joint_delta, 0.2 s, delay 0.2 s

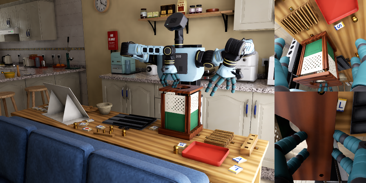R joints 105 7 -90 109 -75 86 11, 305 70 283, -1 2 -100, 1 -100 -2, 38, tips 19 -27 130, 19 27 130, -19 27 130, -19 -27 130. L joints 127 64 -128 69 123 -101 154, 462 434 320, -17 -30 -94, 88 -48 0, 112, tips 18 66 131, 19 -66 131, -19 -66 131, -19 66 131. Torso joints 718. Base. Camera 1605 786 556, -78 -59 -20, -60 80 -2

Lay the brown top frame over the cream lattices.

R491504490510487487504485t500525491i500462482m500462482r500538482 Lt500499500i500500500m500500500r500500500 B500500500
